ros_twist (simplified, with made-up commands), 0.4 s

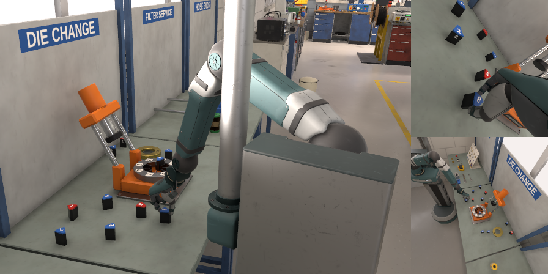R 242 543 45, 24 -8 -97, -3 100 -9, 14, tips 15 27 124, 16 67 125, 6 44 67. Base. Camera -739 -140 754, 82 45 -35, 49 -87 3

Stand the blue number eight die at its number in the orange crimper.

twist: {linear: {x: -0.001, y: -0.004, z: 0.070}, angular: {x: 0.00, y: 0.00, z: 0.00}}
gripper: {position: 0.000}
thumb: {thumb_x: 0.000, thumb_y: 0.000, thumb_z: 0.000}
index: {index_x: 0.000, index_y: 0.000, index_z: 0.000}
middle: {middle_x: 0.000, middle_y: 0.000, middle_z: -0.004}
cmd_vel: {linear: {x: 0.000, y: 0.000}, angular: {z: 0.000}}
